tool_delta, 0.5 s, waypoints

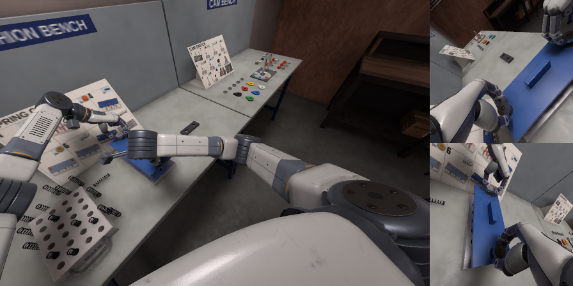R -235 473 321, 0 100 0, -39 0 92, 25, tips 14 26 124, 24 66 125, 6 66 125, -10 43 56, -22 42 51. L -437 473 457, 0 100 0, -74 0 -67, 25, tips 15 -26 124, 24 -66 125, 6 -66 125, -10 -43 56, -22 -42 51. Base. Camera 587, 0 76 65, 100 0 0

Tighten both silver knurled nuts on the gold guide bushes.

R500501500500500472510t500495500i500505500m500506500r500500500l500500500 L500500500500500472514t500507500i500493500m500492500r500500503l500501503 B500500500
